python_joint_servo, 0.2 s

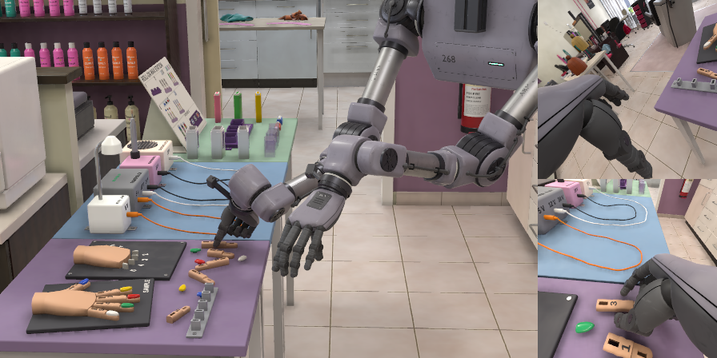R joints 29 -1 53 -37 -100 164, 511 -400 21, 31 -39 -87, -89 -45 -11, 16, tips 15 24 124, 22 68 126, 5 44 74, -11 40 67, -27 38 60. L joints 33 -17 73 159 63 -168, 675 17 138, 14 -4 -99, -99 -11 -14, 96, tips 15 12 123, 26 -105 124, 5 -106 125, -16 -106 122, -40 -102 103. Torso joints 498. Base. Camera 1687 982 739, -66 -68 -30, -71 70 -2
right.servo_j([0.501, -0.017, 0.922, -0.647, -1.751, 2.871])
right.gripper.move(0.016)
right.move_thumb(0.015, 0.024, 0.124)
right.move_index(0.022, 0.068, 0.126)
right.move_middle(0.005, 0.044, 0.074)
right.move_ring(-0.011, 0.040, 0.067)
right.move_little(-0.027, 0.038, 0.060)
left.servo_j([0.575, -0.291, 1.282, 2.781, 1.092, -2.925])
left.gripper.move(0.096)
left.move_thumb(0.015, 0.012, 0.123)
left.move_index(0.026, -0.105, 0.124)
left.move_middle(0.005, -0.106, 0.125)
left.move_ring(-0.016, -0.106, 0.122)
left.move_little(-0.040, -0.102, 0.103)
torso.move(0.498)
base.move(0.000, 0.000, 0.000)

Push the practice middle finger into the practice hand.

right.servo_j([0.504, -0.016, 0.899, -0.644, -1.733, 2.883])
